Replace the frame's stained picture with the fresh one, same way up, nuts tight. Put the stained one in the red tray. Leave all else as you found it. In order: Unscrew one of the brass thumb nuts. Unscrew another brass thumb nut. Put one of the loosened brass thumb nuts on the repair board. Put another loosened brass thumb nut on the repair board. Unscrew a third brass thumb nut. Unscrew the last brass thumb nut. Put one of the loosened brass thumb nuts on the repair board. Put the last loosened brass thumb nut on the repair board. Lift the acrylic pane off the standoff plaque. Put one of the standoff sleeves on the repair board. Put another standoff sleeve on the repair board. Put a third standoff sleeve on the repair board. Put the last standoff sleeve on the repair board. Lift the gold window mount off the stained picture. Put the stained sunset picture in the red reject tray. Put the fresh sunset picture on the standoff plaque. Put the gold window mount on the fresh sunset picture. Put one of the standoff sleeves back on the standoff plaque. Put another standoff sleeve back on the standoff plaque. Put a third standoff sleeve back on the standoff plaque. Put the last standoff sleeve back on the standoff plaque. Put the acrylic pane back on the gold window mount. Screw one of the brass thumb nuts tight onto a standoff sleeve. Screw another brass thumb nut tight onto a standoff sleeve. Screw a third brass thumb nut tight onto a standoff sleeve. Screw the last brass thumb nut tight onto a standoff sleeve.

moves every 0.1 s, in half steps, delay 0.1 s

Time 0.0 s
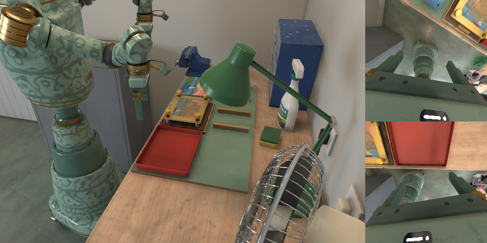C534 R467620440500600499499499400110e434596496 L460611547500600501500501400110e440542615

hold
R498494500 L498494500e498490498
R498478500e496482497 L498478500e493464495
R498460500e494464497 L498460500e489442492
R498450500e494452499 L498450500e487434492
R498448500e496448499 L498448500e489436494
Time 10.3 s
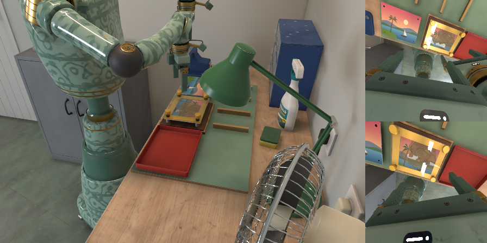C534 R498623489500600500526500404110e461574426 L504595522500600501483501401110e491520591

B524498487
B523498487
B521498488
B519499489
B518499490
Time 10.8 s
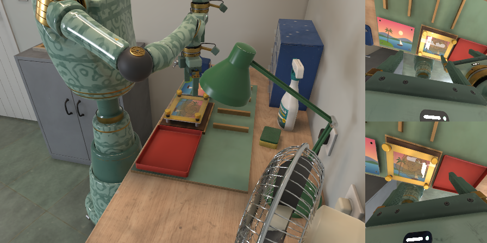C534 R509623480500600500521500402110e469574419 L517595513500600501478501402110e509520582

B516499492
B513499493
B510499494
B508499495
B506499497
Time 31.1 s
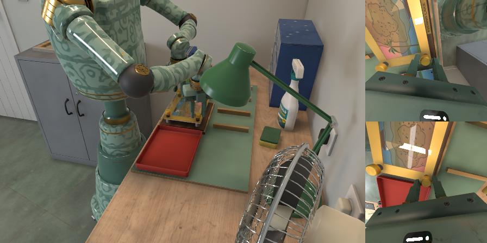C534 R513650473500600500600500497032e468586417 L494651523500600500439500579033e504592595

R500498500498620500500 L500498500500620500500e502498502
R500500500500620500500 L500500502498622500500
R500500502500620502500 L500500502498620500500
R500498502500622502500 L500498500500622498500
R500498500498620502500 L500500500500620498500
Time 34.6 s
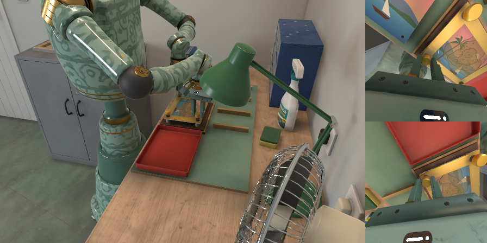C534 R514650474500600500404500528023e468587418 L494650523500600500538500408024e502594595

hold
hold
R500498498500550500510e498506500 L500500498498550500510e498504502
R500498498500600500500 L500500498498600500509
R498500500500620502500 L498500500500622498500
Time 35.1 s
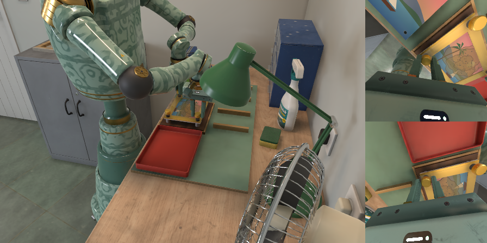C534 R514650474500600500407501536033e467587418 L494650523500600500531500405034e502595595

R500500500500620502500 L498498500500622498500
R498500500500620502500 L498498500500620500500e500500500
R498500500498620502500 L498500502500620500500
R498500500498620502500 L498500502500620498500
R500498500498620502500 L500498500500620498500
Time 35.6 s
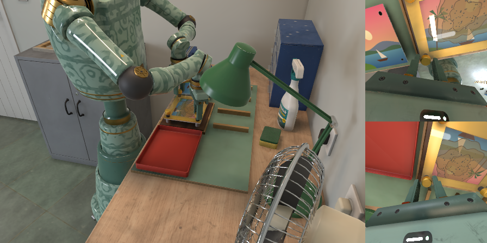C534 R514650473500600500503500600033e468586417 L494650523500600500420500440033e503594595

R500498500498620502500 L500500500500620500500
R498500500498622502500e498502500 L500500500500622500500
R498500502500622502500 L500500502500622498500
R498498502500622500500 L498498502500622498500e500500500
R500498500498620502500 L498498502500620500500
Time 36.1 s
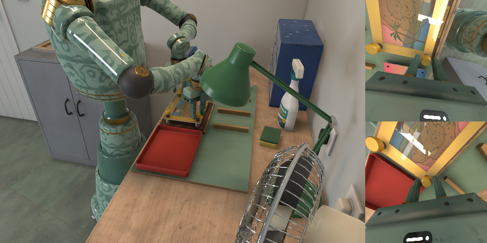C534 R514650473500600500586500551033e468586417 L494650523500600500406500535033e504592595

R498500500498620502500 L498500500500620500500
R500500502498622502500 L502500502500622498500
R500500502498622502500 L502498500498620498500
R500498502500620502500e500502502 L500498500498620500500e500498502
R500498502500620502500 L500500500500622500500
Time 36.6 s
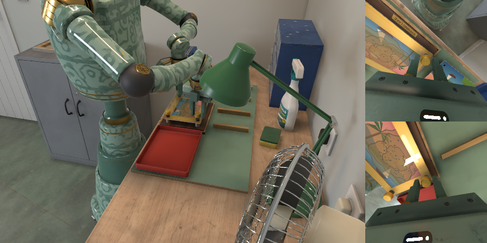C534 R514650474500600500583500445033e469585417 L494650523500600500490500600033e505591595

R498500500498622502500 L500500500500622498500
R500500500498622502500 L500500500500620498500
R500498500498620500500 L498500500500620500500
R500498500498620500500 L500498500500622500500e500500500
R500500500500620502500 L500498500500620500500
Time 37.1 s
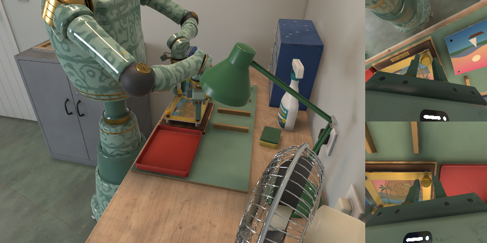C534 R514650474500600500486500401033e469584417 L494650523500600500586500552033e506590594

R500500500500606502480e498504500 L500500500498604500481
R500498500500522500500 L500500500498522500500
R498498502502432498500 L500500502500432500500
R498500502502388498500 L500500502500388500500
R498500502502378498500 L500500502500380500500
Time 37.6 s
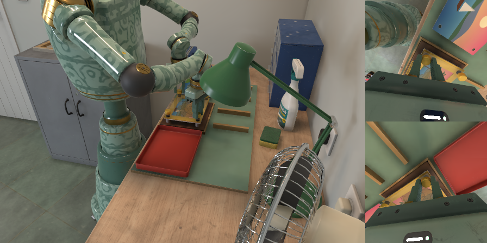C534 R514650474500600500457500410024e469585417 L494650523500600500597500524024e506590595

R498500502502378498500 L500500502502378500500e494508501
R498500502502378498500 L498500502502378502500
R496500499502378498500 L498500502500378502500
R496500499502380498500 L498500502500380502500
R498500500502380500500 L498500502500378502500
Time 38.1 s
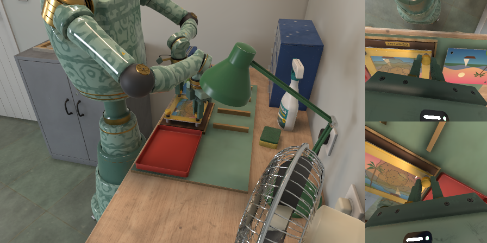C534 R514650474500600500554499416024e469585417 L494650523500600500532500595024e505591595

R498500498502378500500 L498500500500378502500e494508501
R498500498502378500500 L498500500500378502500
R498500498502380500500 L496500499500380502500
R498500498500380498500 L496500499500380502500
R499500496500380498500 L498500500500380502500e494508501
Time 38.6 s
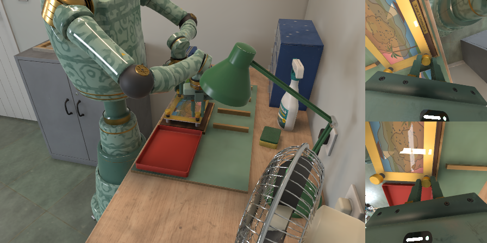C534 R514650474500600500597500523024e468586417 L494650523500600500421500561024e504592595

R501500496502378498500 L498500500500378502500
R501500496502378498500 L498500498500378502500
R501500496503378496500 L498500498500378502500
R501500496503380496500 L498500498500380502500e494506499
R502500498502380498500 L498500498500380502500
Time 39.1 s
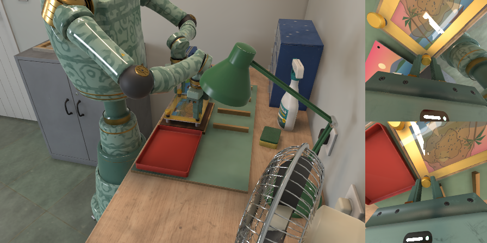C534 R514650474499600500532500595024e468586417 L494650523501600500406501466024e503593595

R502500498502380498500 L498500498500380502500
R502500498502380498500 L500500498500378502500
R502500498502380498500 L500500498498380502500e493508503
R502500500504380499500 L500500500498380502500
R502500500502388498500 L500500500500388500500
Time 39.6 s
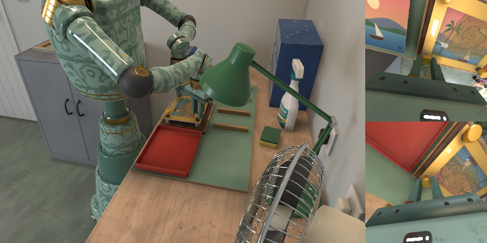C534 R514650473500600499429500570024e468587418 L494650523500600500490500401024e502594595

R502500500502428498500 L500502500500428500500
R502500500500472500500 L500502500500472500500
hold
hold
R500496500 L500496500
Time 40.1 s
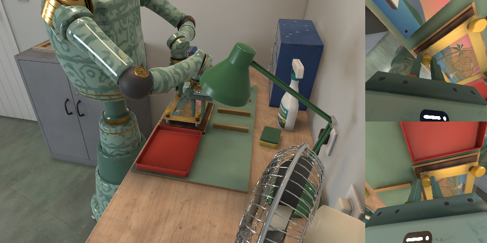C534 R514650473499600500403500523024e468587418 L494650523500600500543500410024e502595595

R500492500 L500492500
hold
hold
hold
hold
hold
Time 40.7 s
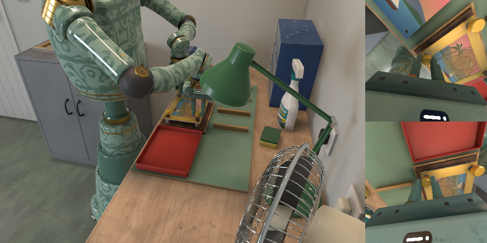C534 R514649473500600500403500523024e468587418 L494649523500600500543500410024e503594595

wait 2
R503482496500536500500 L512482500500528500500
R508470489500574500500 L528470501500558500500
R520476475500596500500 L556476503500578500500e511482508
R529490462500600502500 L580492505500588500500e505490509
R534496455498604502500 L594498506500594498500e505490505
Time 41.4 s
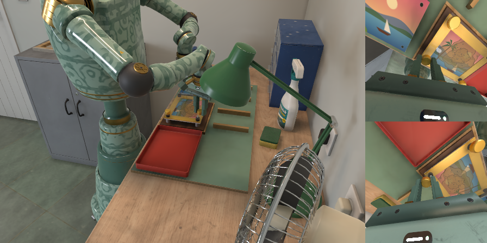C534 R518644469500600500436500577024e469583415 L505645524499600500491500400024e505591596

R534500453498604502500 L596498506498594498500e506490499
R534500455498604500500 L596498506498596498500e507492493
R534502457498602500500 L596498506500596498500e510494488
R531510463498604500500 L596498506501596496500
R523518469498604500500 L594500506498596498500
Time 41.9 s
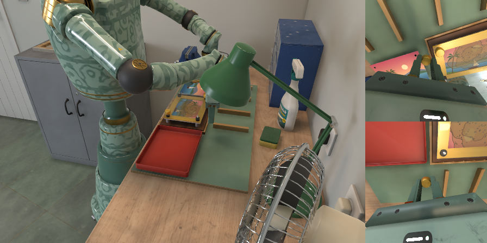C534 R527646457500600500527500596024e469580413 L531645525499600500418500443024e507588594

R516528478498604500500 L586510504498600498500
R509538485500604502500 L572528504501602496500
R505548493500604502500 L546554502501602496500
R502554498498602500500 L520574501499596496500
R498554500498596500500 L506574501499582496500
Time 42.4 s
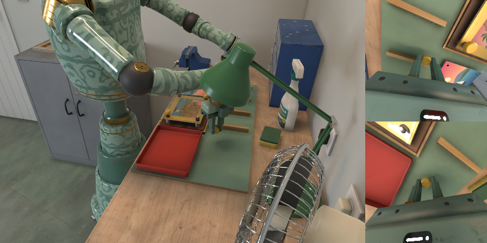C534 R530655453499600500591500541024e469583416 L547653526499600500402499522024e508590587

R498548500500586500500 L500562500500562498500
R498534500500552500500 L498542500500534498500
R498522500500518500500 L498524500500512498500
R498510502 L498510500
hold
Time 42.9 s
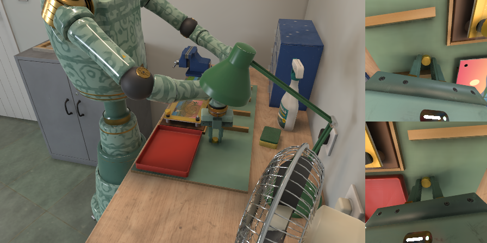C534 R529665453500600500600500492024e468588419 L547665526500600500418500557024e505595583

R498504500500500500500
hold
hold
R498504500500500502510 L498504500500500500510
hold
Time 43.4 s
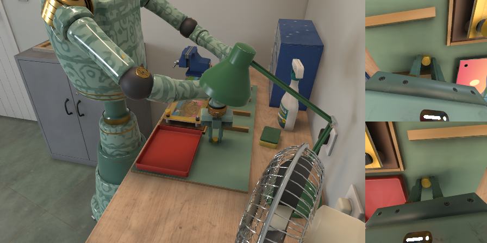C534 R529665453501600500600499491029e468588419 L547665526500600500418500557025e505595583

hold
hold
R500502500 L500498500
R500494500 L500490500
R500482500 L500478500
R500468500 L500468500
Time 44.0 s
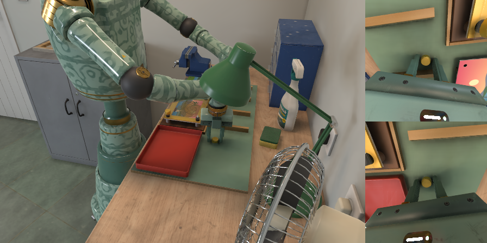C534 R529664453500600500600500491034e468588419 L547665526500600500418500557034e505595583

R500458500500504500500 L500460500500508500500
R500444502500530500500 L498454500500542500500
R495434503500560502500 L498450500500578500500
R480436513500584502500 L496450499500596500500
R460448524500598502503 L490456496500600500500
